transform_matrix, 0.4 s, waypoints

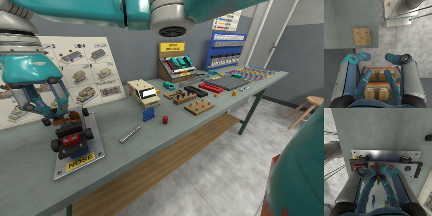R 476 -2 103, -9 4 -99, 63 -77 -9, 5, tips 0 -9 121, 9 0 122, 0 9 122, -10 0 122. L 353 279 239, 0 0 -100, -78 -62 0, 44, tips 0 29 123, 29 0 123, 0 -28 123, -29 0 123. Base. Head -41 32. Camera 145 -58 251, 64 -55 -53, -65 -76 0
right matrix: 0.768 0.633 -0.091 0.476 0.638 -0.768 0.043 -0.002 -0.043 -0.091 -0.995 0.103; gripper: 0.005; thumb: 0.000 -0.009 0.121; index: 0.009 0.000 0.122; middle: 0.000 0.009 0.122; ring: -0.010 0.000 0.122
left matrix: 0.624 -0.781 0.003 0.353 -0.781 -0.624 0.004 0.279 -0.001 -0.005 -1.000 0.239; gripper: 0.044; thumb: 0.000 0.029 0.123; index: 0.029 0.000 0.123; middle: 0.000 -0.028 0.123; ring: -0.029 0.000 0.123
base: 0.000 0.000 0.000
head: -0.707 0.557

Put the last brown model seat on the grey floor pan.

right matrix: 0.781 0.624 -0.020 0.476 0.625 -0.781 0.025 -0.003 0.000 -0.032 -0.999 0.102; gripper: 0.000; thumb: 0.000 0.019 0.098; index: -0.030 0.002 0.081; middle: -0.001 -0.029 0.082; ring: 0.028 0.002 0.083
left matrix: 0.624 -0.781 0.004 0.354 -0.781 -0.624 0.004 0.279 0.000 -0.005 -1.000 0.239; middle: 0.000 -0.029 0.124
